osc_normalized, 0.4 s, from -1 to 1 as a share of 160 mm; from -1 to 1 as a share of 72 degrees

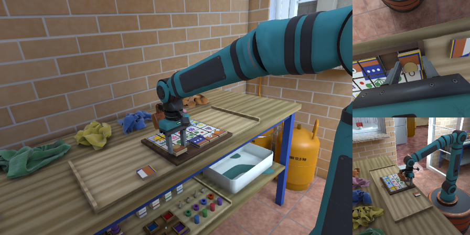R 575 21 62, 0 0 -100, -10 99 0, 53. Camera -20 380 457, 79 -49 -37, -55 -83 -9

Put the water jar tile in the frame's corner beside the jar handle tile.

[-0.001, 0.001, -0.006, 0.000, 0.000, -0.006, 0.21]
